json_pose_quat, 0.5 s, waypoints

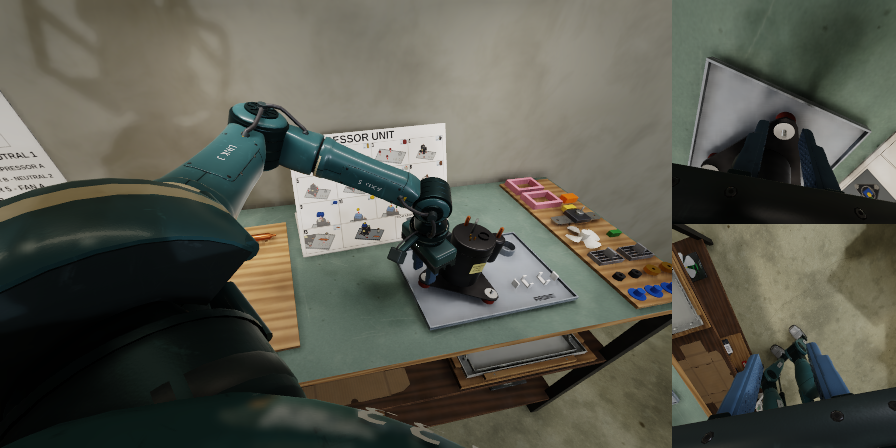R 367 -329 278, -1 0 -100, -57 -82 1, 48. L 494 228 67, 17 -5 -98, 31 95 0, 33. Base. Head 48 41. Camera 86 63 553, 50 56 -66, 75 -67 0
{"right": {"position": [0.367, -0.329, 0.278], "rotation": [0.002, 0.954, -0.301, -0.004], "gripper": 0.048}, "left": {"position": [0.494, 0.228, 0.067], "rotation": [0.087, 0.155, 0.984, -0.014], "gripper": 0.033}, "base": [0.000, 0.000, 0.000], "head": [0.843, 0.721]}

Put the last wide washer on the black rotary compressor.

{"right": {"position": [0.366, -0.329, 0.278]}, "left": {"position": [0.353, 0.228, 0.113], "rotation": [0.086, 0.155, 0.984, -0.014]}}
